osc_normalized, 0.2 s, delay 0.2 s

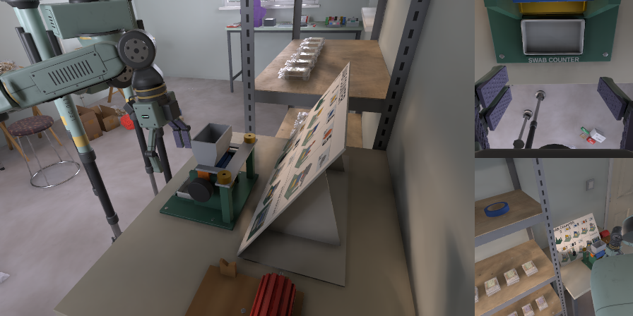R 591 -12 94, 10 5 -99, 50 -87 0, 102. Base. Camera 1125 -223 435, -67 51 -54, 63 77 -5

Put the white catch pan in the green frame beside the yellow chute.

[-0.003, -0.003, 0.001, 0.000, 0.000, 0.000, -0.69, 0.000, 0.000, 0.000]
